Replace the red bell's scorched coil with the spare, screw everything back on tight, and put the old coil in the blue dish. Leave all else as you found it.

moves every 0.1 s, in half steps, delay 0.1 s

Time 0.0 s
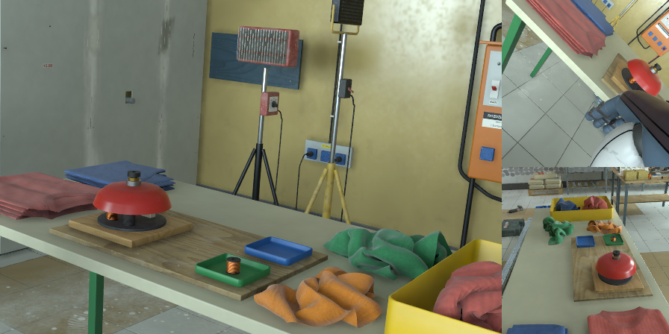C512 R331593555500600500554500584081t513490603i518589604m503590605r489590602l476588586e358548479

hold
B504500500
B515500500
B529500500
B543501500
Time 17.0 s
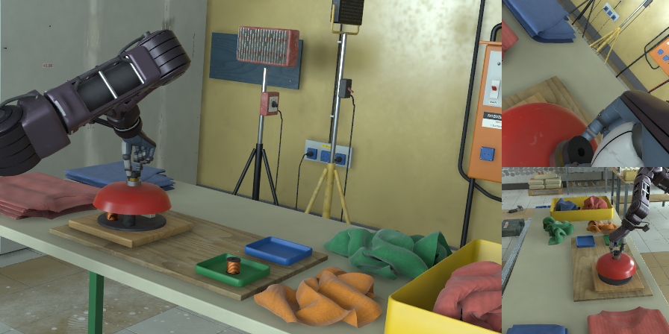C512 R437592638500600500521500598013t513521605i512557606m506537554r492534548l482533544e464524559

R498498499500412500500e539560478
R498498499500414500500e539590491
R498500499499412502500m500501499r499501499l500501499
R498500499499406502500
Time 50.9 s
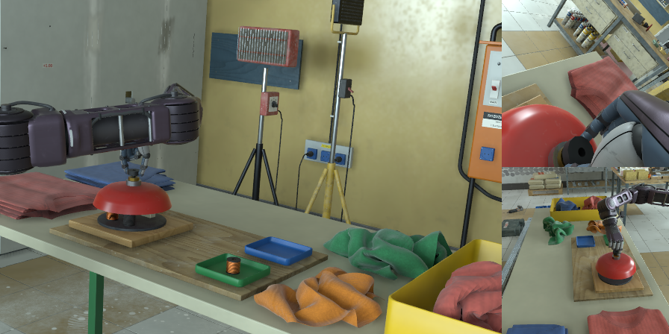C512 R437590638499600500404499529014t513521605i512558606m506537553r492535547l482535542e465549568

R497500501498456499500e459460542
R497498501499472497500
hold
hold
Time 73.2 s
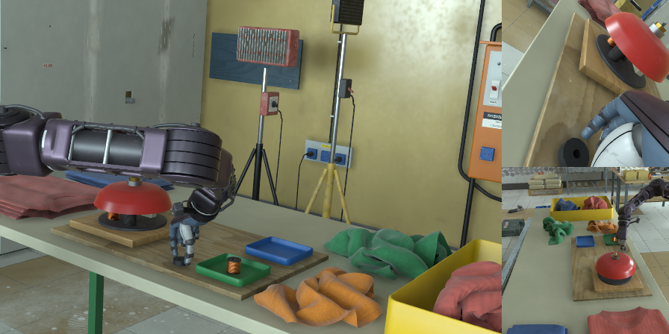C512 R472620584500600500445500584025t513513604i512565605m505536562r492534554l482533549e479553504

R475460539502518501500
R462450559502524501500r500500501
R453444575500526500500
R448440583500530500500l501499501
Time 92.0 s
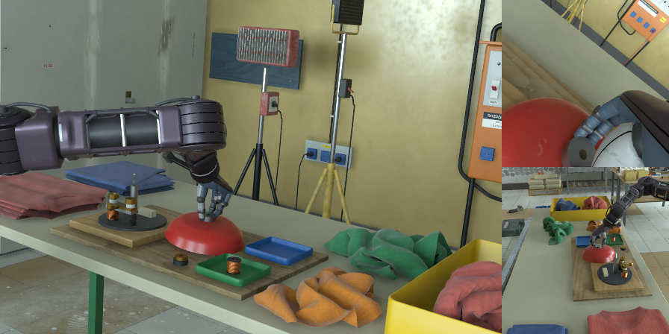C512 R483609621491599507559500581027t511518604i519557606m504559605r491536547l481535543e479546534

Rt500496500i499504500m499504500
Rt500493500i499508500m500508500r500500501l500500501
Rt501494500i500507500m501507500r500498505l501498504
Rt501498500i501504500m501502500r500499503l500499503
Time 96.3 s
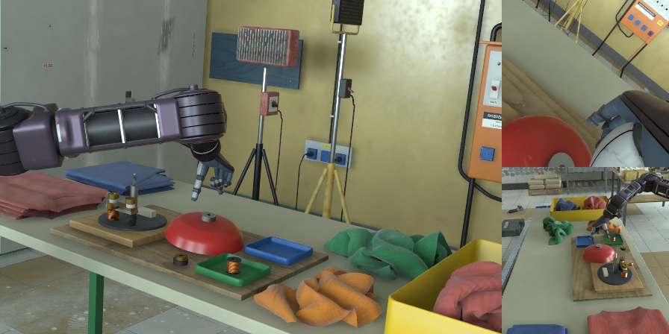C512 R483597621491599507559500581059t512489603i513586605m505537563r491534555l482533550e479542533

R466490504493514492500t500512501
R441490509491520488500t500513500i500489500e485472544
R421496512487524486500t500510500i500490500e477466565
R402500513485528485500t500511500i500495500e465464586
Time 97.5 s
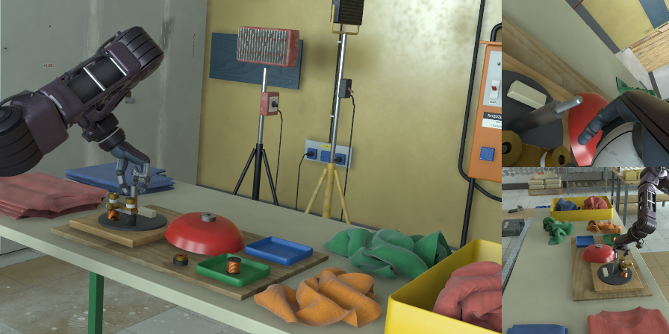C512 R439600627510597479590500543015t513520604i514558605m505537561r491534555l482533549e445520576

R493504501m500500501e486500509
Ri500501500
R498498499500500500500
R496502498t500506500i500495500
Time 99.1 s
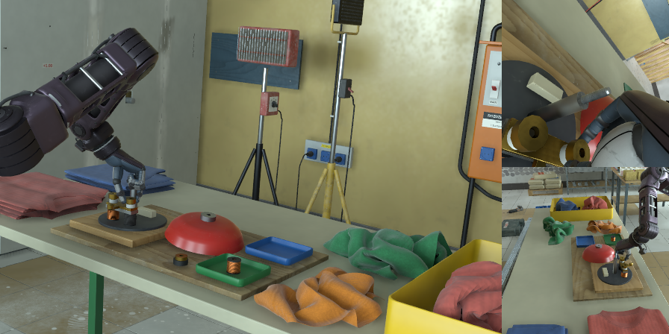C512 R438605627514596478584500554009t514524604i513554605m505537559r492534553l482533548e442521579

R496498498500462500500m500500497r500500498l500500498
R496498498500456500500e537504474
R496498498500446500500m500500498r500500498l500500498
R496498498502436501500t502532485m500500498r500500498e558514456
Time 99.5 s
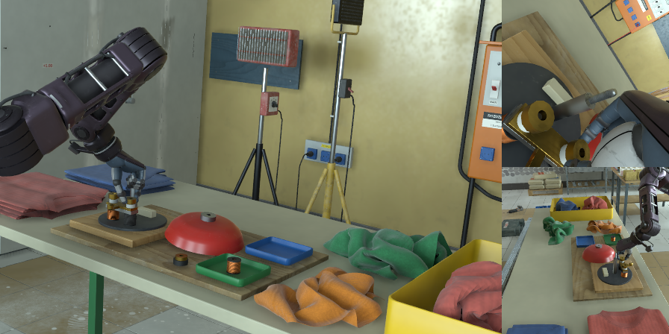C512 R438605627520596482565500576009t514524604i513554605m505537556r492534551l482533546e447520575

R496498495502418501500e584540436
R496500495500402500500e598558419
R498498495500396500500m500501498r500501499l500501499e584554416
R498498495500396500500
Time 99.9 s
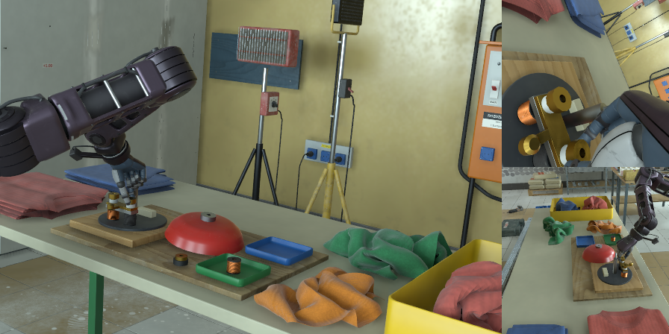C512 R438605627526597499500501600009t514524604i513554605m506537554r492534549l482534544e466530559

R498500495500412500500
R498500495500426500500
R497500496499436502500r500501499l500501499
R499498497499444502500e483464502
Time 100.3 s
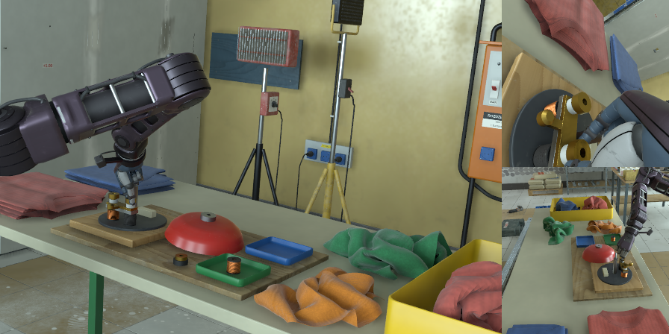C512 R437605626522597514446500584009t513525604i513555605m506538553r492535548l482535543e468527552

R500498500500454500500
R500498500501458498500
R501498498501458498500
R501498498500458500500
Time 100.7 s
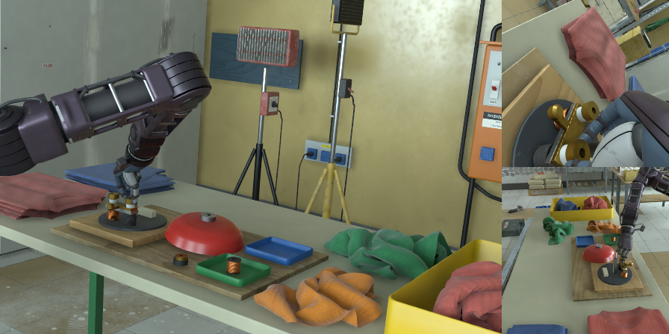C512 R438605627517597520423500564009t513524604i513554605m506538553r492535547l482535543e472533550

R501500498500452500500
R501500498500430500500
R503498499501408498500
R503500499500396500500e482550554
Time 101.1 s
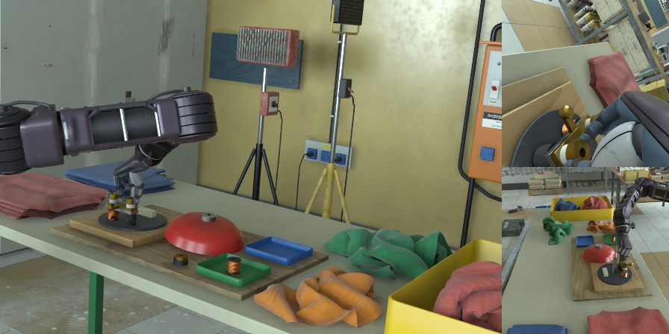C512 R438605626508597524405500530009t513525604i513555605m506538553r492535547l482535543e475544549

R503498499500400500500
R500498500500436500500
hold
hold
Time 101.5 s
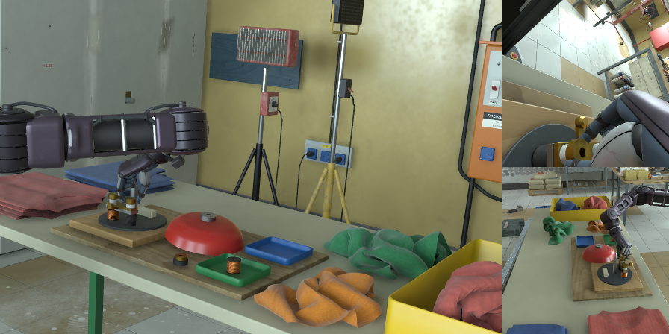C512 R438605627493597525403499475009t514525604i513555605m506538553r492535547l482535543e471552560

Rt502530486r500501499
R498498499501502498500t501515495i503484495
R496498498501504498500t500499500i500501500r500499500
R496498498501510498500t500498500i500502500r500499501
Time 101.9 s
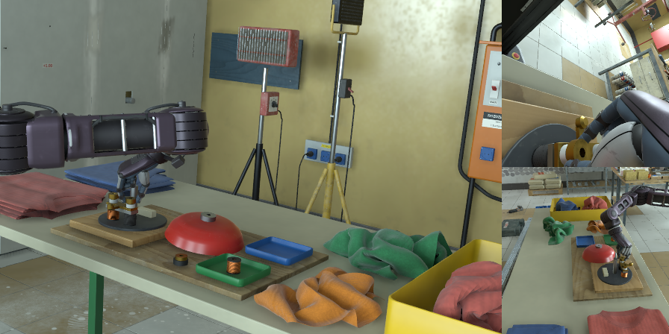C512 R438605627494597525403500476011t514524604i513555606m506538553r492536547l482535543e471552559

R496498500500524500500t500496500i500504500
R496500500500560500500t500494500i500506500m500499503r500500502l500499502e519482460
R496500500501596498500t500494500m500499506r500501504l500499503
R494498499500598500500t500497500i500502500m500498506r500499504l501498505e515444447
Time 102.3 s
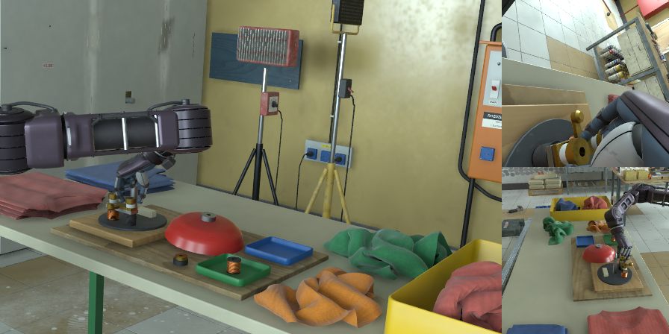C512 R438605627502597526400501506018t513519604i513560606m506537554r492535548l481535544e473551555

R493496501502584501500t499500500m500499506l500499503
R494498503500576500500m500500504r500500502l500500502
R493498501502568501500r500500502l500500501
R494498499502556501500m500501502l500500501e462414520
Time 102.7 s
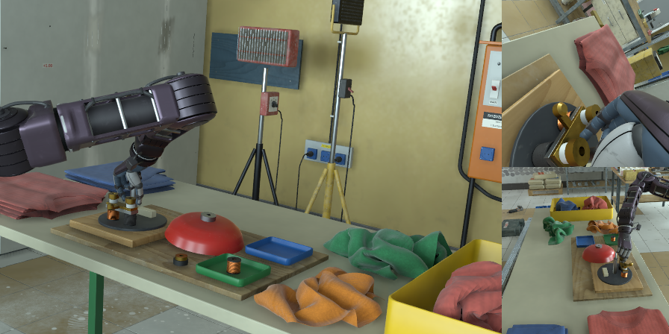C512 R438605627517596520421501562019t513517604i513562606m506536561r492534552l482534547e473537549

R494498499499548502500r500499503l501499502e476454514
R496500500499546502500e504508502
R498500504500546500500e522546494
R500498504503556499500l500500501
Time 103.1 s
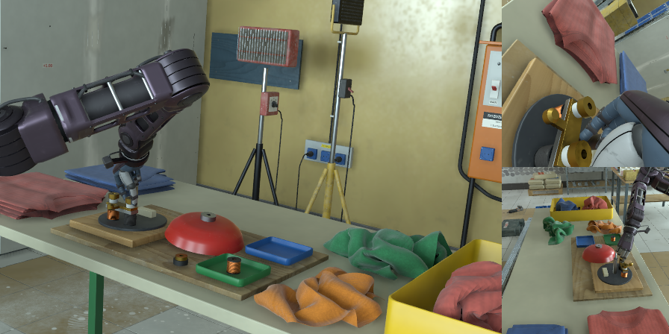C512 R437605626522597513447501585019t513518604i513562606m506537562r492534555l482533549e469528552

R498498504500584500500
R496498507500610500500
R496498507503622499500e450496584
R497500505501626498500e417456599
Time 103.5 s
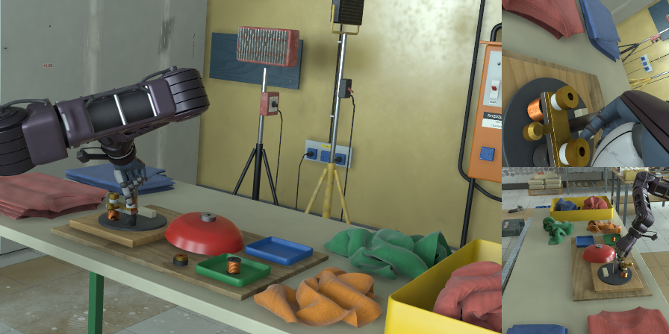C512 R438605627525597497508501600019t512518604i513562606m506537562r492534556l482533550e469536557

R498500504500624500500e389428597
R500498504499624497500e373432588
R504496502499626497500e372452577
R504496502501610498500e402478556
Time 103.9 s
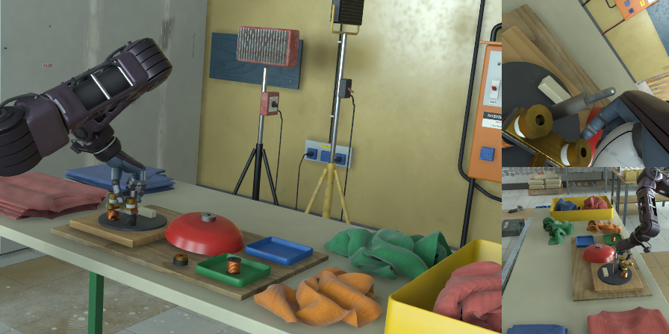C512 R438605627515597479582500557019t512518604i513561606m506537562r492534556l482533550e449525576

R499496502501566498500
R497498501500524500500
hold
hold
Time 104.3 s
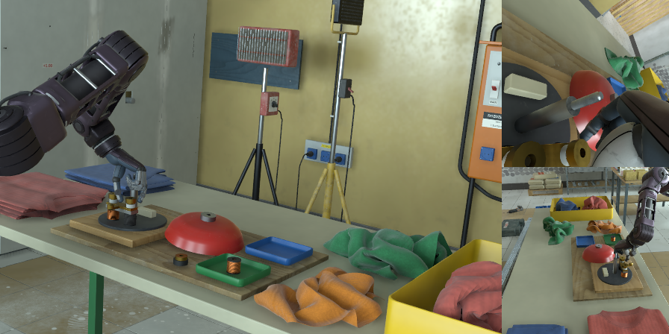C512 R438605627505597475598500520019t512518604i513561606m506537562r492534556l482533550e437523584

R498498499500498500500t500505500i500494500
R498498499500496500500
R498498499500492500500i500494500
R498500499500490500500t500504500i500494500
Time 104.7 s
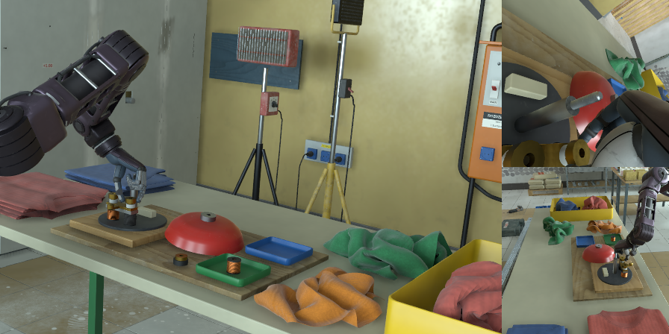C512 R438605627506597475597500523013t513522604i513557606m506537562r492534556l482533550e437522583

R498500499500484500500t500499500i500498499
R496498498500472500500t500505499i501493498m500500499r500500499l500500499
R496498498500438500500t501511497i502488496m500500497r500500498l500500498
R495500497500402500500t501516495i502484495r500500497l501500498e560488453
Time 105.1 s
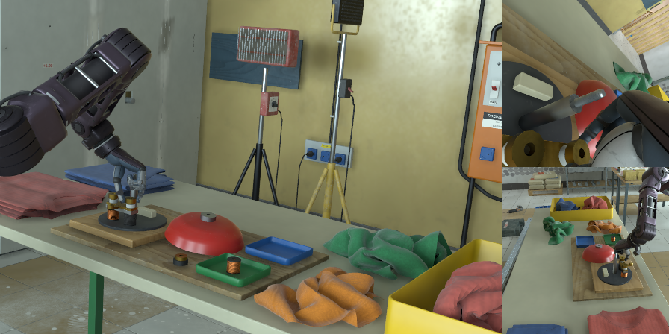C512 R438605627512597477589500545011t513522604i513555605m506537561r492534555l482533549e439520580

R494500494500382500500m500500497l501500498e592508434
R494500494499378502500m500500497r500500498l501500498e617542418
R494498494500380500500t500514496r500500498e618562407
R497498494500378500500i503484495m500500497r500500498l500500498e601558402
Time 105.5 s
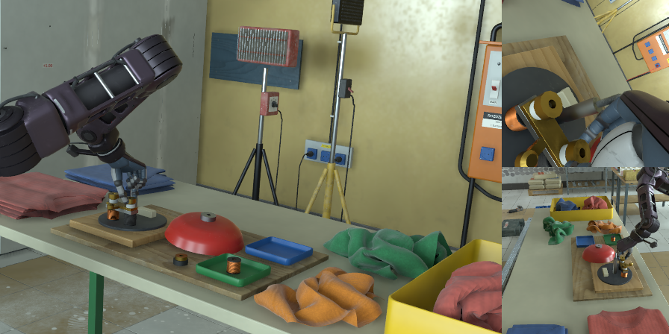C512 R438605627524597490534501594010t513524604i512555605m506537558r492533552l483533547e454523570

R499498493500386500500e570540413
R499500493499390502500m500500497r499500498l500500498
R498500495499410502500
R499498497502434501500m500500498r500500498l500501498
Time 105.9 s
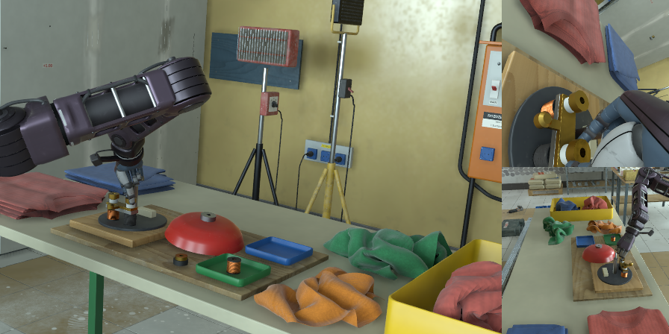C512 R438605626523597512450501587010t512524604i513556606m506537555r492533550l482533545e469529552

R501498498502450501500e498490495
R500498500500454500500
R500500500500452500500t501513496m500501499r500501499l500501499
R501500498498440499500
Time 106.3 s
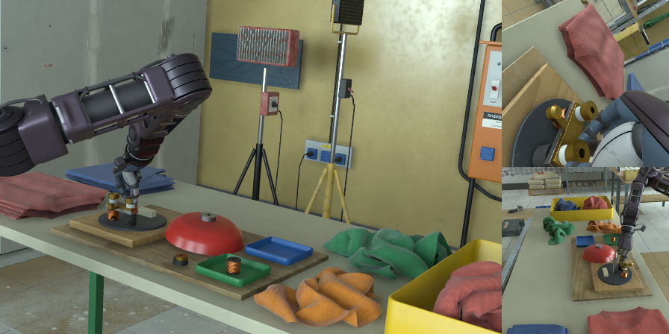C512 R438605627517597520423500564010t513523604i513555605m506537553r492534548l482534543e472533549

R502500496498424499500
R502500496500412500500
R504500497500398500500r499501499l500501500e489558546
R503500499500390500500
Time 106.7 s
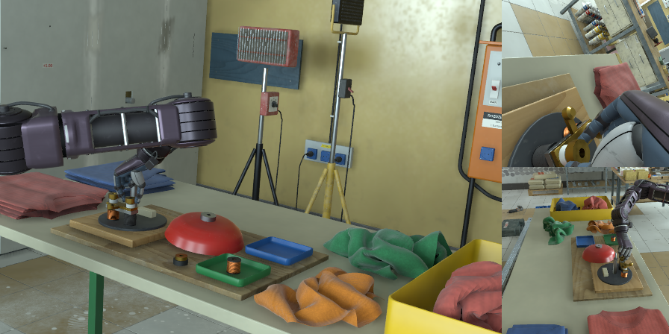C512 R438605626505597525402500519010t513524604i513555606m506538553r492534548l482535543e475547550

R500498500502422501500
R498498499500466500500
hold
hold
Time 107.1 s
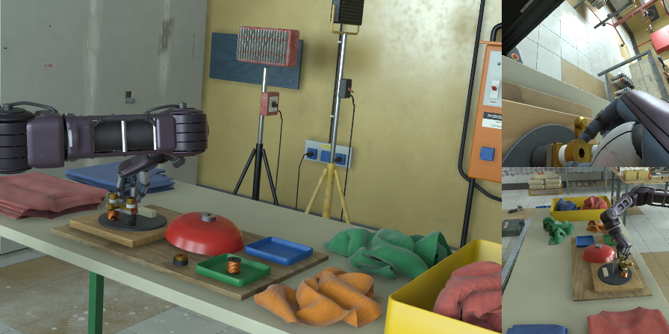C512 R438604627493597525403499475011t513523604i513555605m506538553r491535547l482535543e471553560

R498500499501506498500t500511497i501487496r500501500
R498500499501518498500t500504499i500495499
R496498498501554498500t500499500i500501500r500499500e519478460
R496498500501588498500t501497500i501503500r500499500
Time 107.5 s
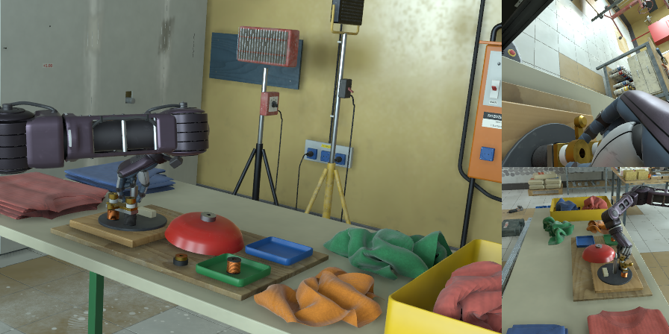C512 R438605627496597526401500484011t512523604i512555606m506538553r491536547l482535543e471553559

R496498500501600498500t501495500i501505500
R495500502501598498500e503432465
R492498502502582501500t500498500
R492496502504566502500i500501500e475412505
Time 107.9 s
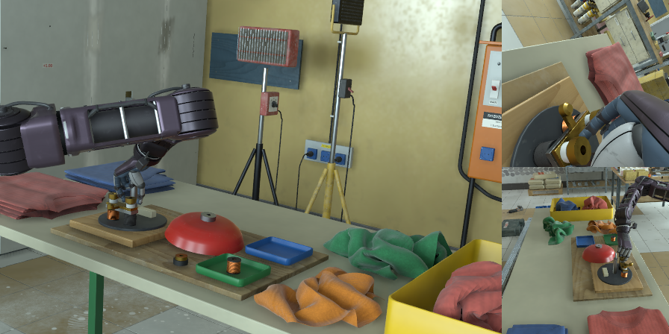C512 R438605627516596521417502556019t513518604i514561606m506538553r491535547l482535543e474538549

R496498500501552503500m500499504r500500502l500500502
R496498498499548502500m500500505r500499505l501498504e477452513
R494500499497556501500t499499501i499500500m500500505r500499504l501498505e504510502
R495500502500574500500m499500505l500499503e520556501
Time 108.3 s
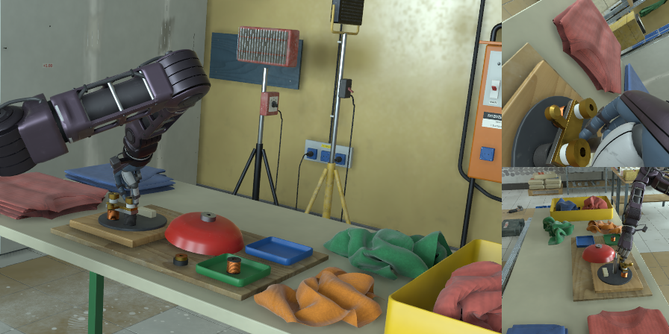C512 R438605626521597515439501579018t513518604i513561606m506538557r491534550l482534546e469528551

R499498506503590499500r500500502l500500502
R500496509504602500500m500499504
R497496510503608499500m500500501r500500502l500500501e461498572
R496500507501610498500m500500501r500500502l500500501e440474586
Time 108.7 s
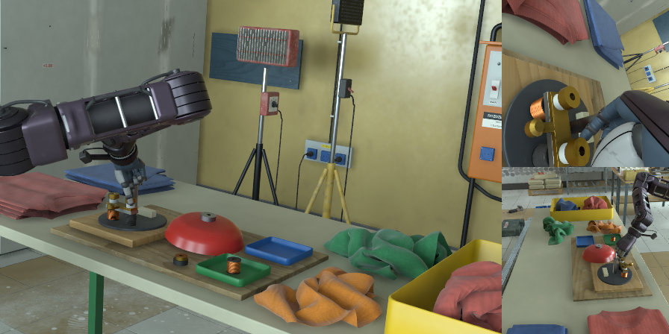C512 R438605627526597500499500600019t512517605i513561606m505537561r491534553l482534548e470537555

R497500505501612498500m500500501e412444591
R499500502501612498500r500500502e392430587
R502498501499610497500e381432577
R504496502498610499500e385454565
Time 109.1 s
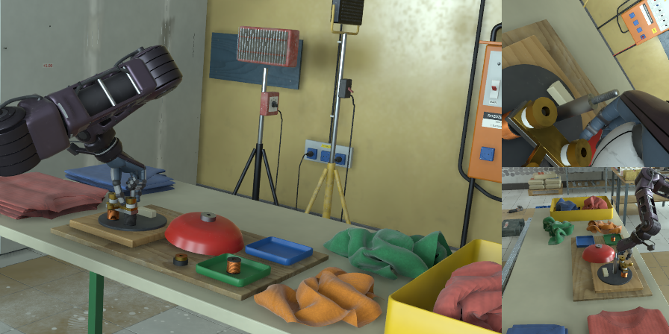C512 R438605627519597482570500571019t512517605i513561606m505537562r492534555l482534549e454528573

R503496504500604500500e406480552
R499496502501566498500
R497496501501526498500
R499498497500504500500
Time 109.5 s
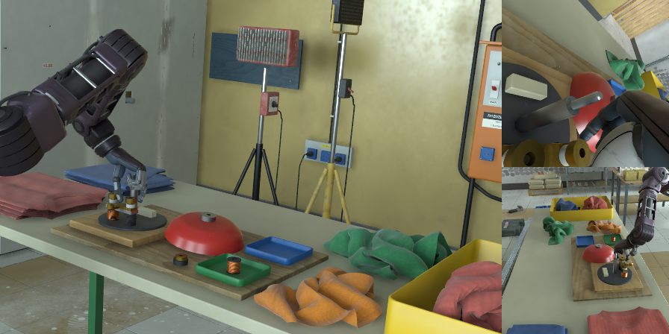C512 R438604627506597475598499520019t512517605i513561606m505537562r492534556l482534549e436522583

hold
Rt500507500i500494500l501499501
R497500501500498500500
R497500501500496500500t500507499i500493499
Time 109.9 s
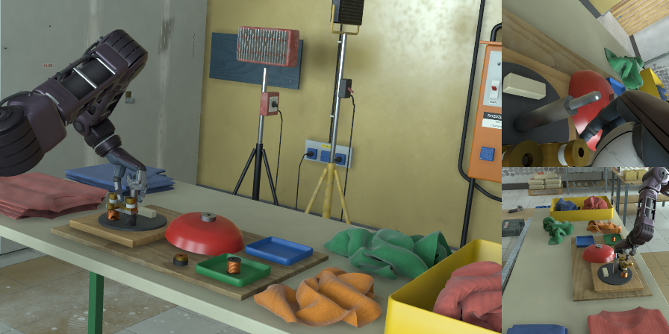C512 R438604627506597475598500520013t512522605i513557606m505537562r492533556l482533550e436522583

R498500499500490500500t500505499
R498500499500480500500t501507498i501493498m500500499r500500499
R496498498500442500500t501513497i502488497m500500497r500500498l500500498e515474476
R495498497500402500500t502517495i503484495r500500497e554482454
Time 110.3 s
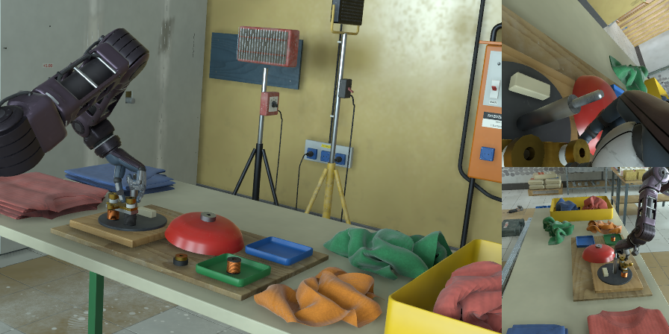C512 R438605627511597476592500539011t512523605i513556605m505537561r492533555l482533550e438520581

R496498495500380500500m500500497e591502436
R496500495499376502500t501516495m500500497r500500497l501500498e615532421
R494500494499376502500e625562406
R496500495502376501500m500500497r500500498l501500498e609562400
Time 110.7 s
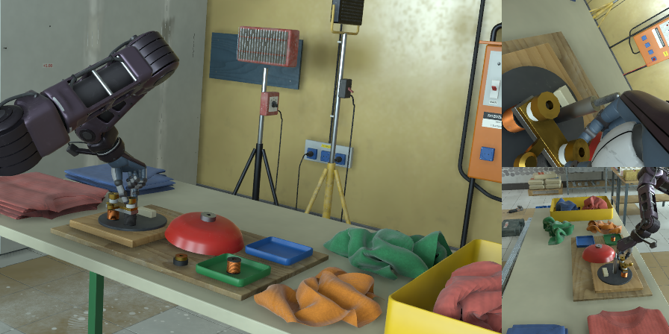C512 R438605627524596489539501592010t513524605i513556605m505537558r492533552l483533547e453521571

R498498495502380501500i502484495r500500498l500500498e577544408
R498500495500388500500
R497500496500410500500m500500498r500500498l500500498
R499498497500438500500
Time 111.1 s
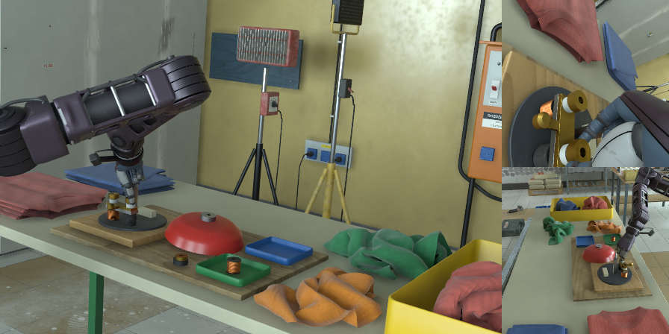C512 R438605626523597512453500588010t512524605i513556605m506537555r492533550l482533545e469529552

R499498497500454500500e483466502
R500498500501460498500m500501498r500501499l500501499e503502495
R500498500501460498500
R498498499500458500500
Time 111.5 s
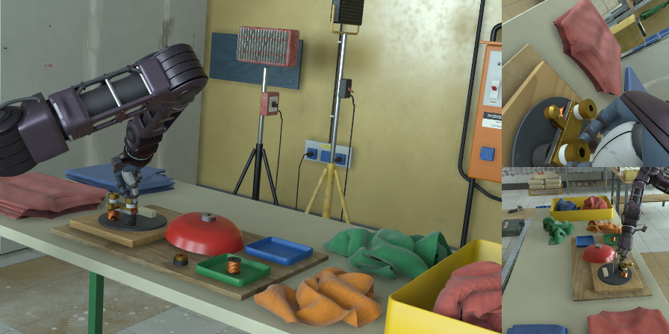C512 R438604627519596518431500572010t513524605i513555605m506537553r492534549l482534544e468526552

R499500497500446500500
R501500498500428500500r500501499l500501499
R501500498500416500500
R501500498500402500500e491558543
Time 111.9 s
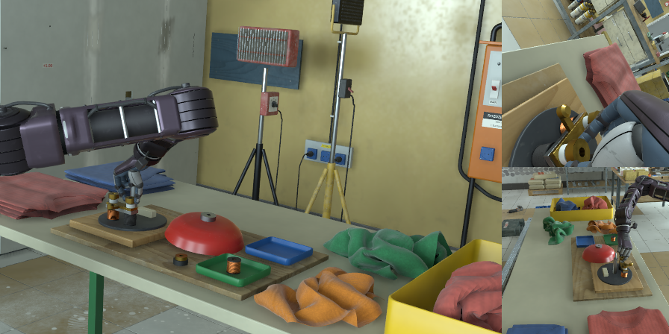C512 R438604627510597524407500537010t513524605i513556605m506538553r492534548l482535543e475542549

R503500499501388498500
R500498500500416500500r499501499
R498498499500462500500
hold
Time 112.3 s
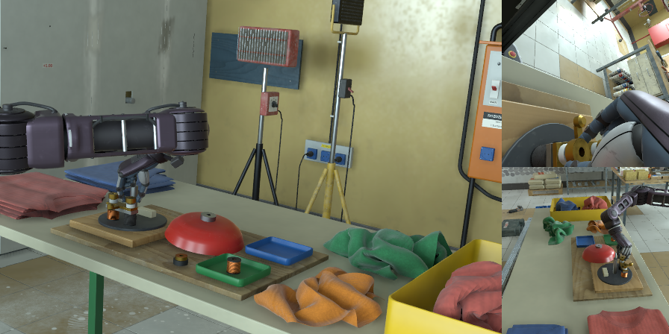C512 R438604627493597525403499476010t513524605i513556605m506538553r492535547l482535543e471552559

hold
R496498498499506497500t500513496i502486496
R496498498499518497500t500506499i501494499e507490488
R496500498501554498500t500499500i500501500
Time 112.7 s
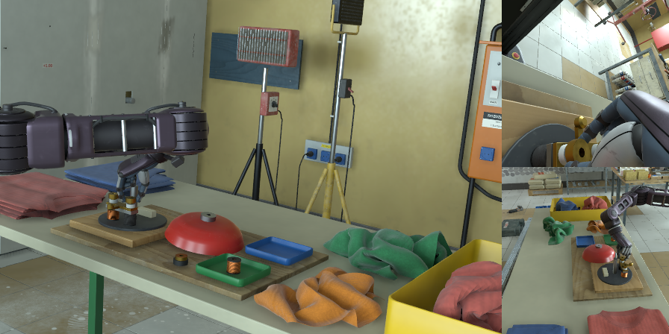C512 R438604627495597525402500480011t512523605i513555605m506538553r491536547l482535543e471552559

R496500500501588498500t501497500i500503500e525468441
R496498500500600500500t501496500i500505500
R495498502502598501500t501494500i500505500m500499504r500500502l500499503e503430465
R492498502502584501500t500496500m500500505r500499503
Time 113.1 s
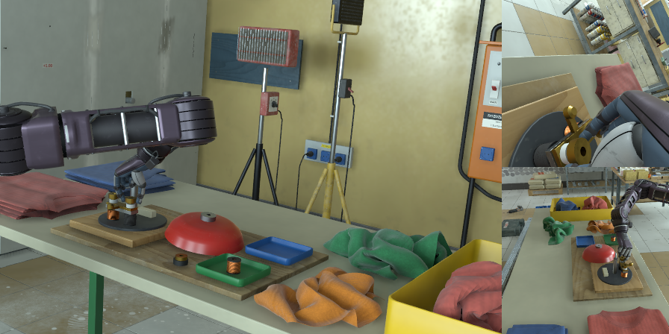C512 R438605627510597523407501536016t513520605i513560606m506538553r491536547l482535543e475546551

R493496501502564501500t500498500i500501500m500500505r500498506l500498505
R496498500502552501500i500499500m500500505r500500504
R496498500500548500500m500499504r500500503l500500503e471444516
R494500499497552501500m500499504r500500502l501500501e498500504
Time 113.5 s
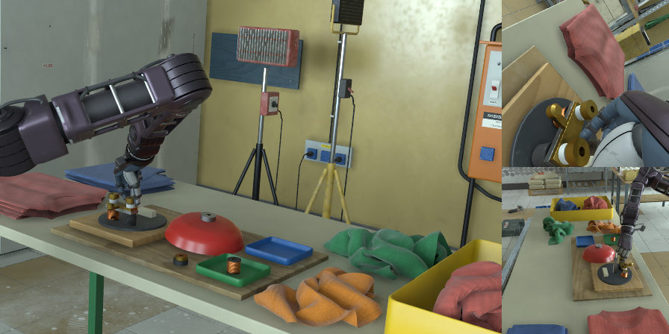C512 R438605627520596518432501573020t513517605i513562606m506537559r491534552l481533548e470529551

R495500502500572500500r500500502l501500501e521552500
R500498504503590499500l501500501
R500496509504602500500r500500501l500500501
R495496509503606499500l500500501e466504568
